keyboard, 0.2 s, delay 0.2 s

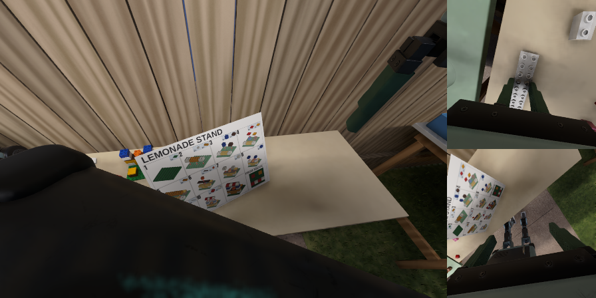R 223 124 122, 0 100 0, 94 0 -34, 110. L -658 583 258, 0 100 0, 97 0 23, 31. Base. Head 20 52. Camera 1377, 0 79 62, 100 0 0

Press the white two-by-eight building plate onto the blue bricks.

L> d35 r21 w17 e11 x31
